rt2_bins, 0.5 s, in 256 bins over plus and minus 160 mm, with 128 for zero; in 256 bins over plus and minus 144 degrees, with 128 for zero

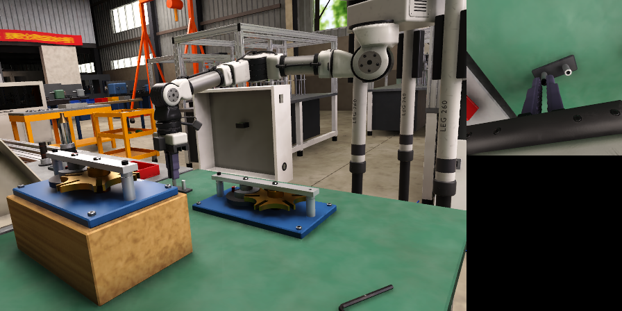R 807 -208 845, 1 -1 -100, -22 97 -1, 9. Base. Camera 1079 691 1091, -45 -87 -22, -88 47 -7

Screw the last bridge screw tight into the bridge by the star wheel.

0 127 131 148 128 128 131 255 128 128 128
